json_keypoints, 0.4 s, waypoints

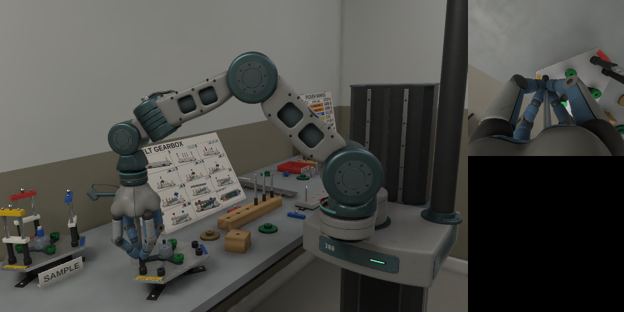R 471 -333 114, 0 0 -100, -99 13 0, 6, tips 0 -13 156, 13 0 157, 0 12 157, -12 0 157. Base. Camera 901 335 492, -74 -64 -22, -65 76 -4
{"arm": {"points": [470.7, -332.4, 234.1, 483.3, -334.2, 114.1, 457.9, -330.9, 114.1], "thumb": [0.0, -12.8, 155.8], "index": [12.6, 0.0, 156.7], "middle": [0.0, 11.8, 156.7], "ring": [-11.9, 0.0, 157.2]}, "base": [0.0, 0.0, 0.000]}

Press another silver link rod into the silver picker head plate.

{"arm": {"points": [470.6, -332.5, 222.9, 480.5, -333.8, 102.9, 460.6, -331.2, 102.9], "thumb": [0.0, 13.2, 137.8], "index": [-28.4, 1.0, 122.7], "middle": [0.0, -28.3, 122.6], "ring": [30.0, 1.0, 122.2]}, "base": [0.2, 0.0, 0.000]}
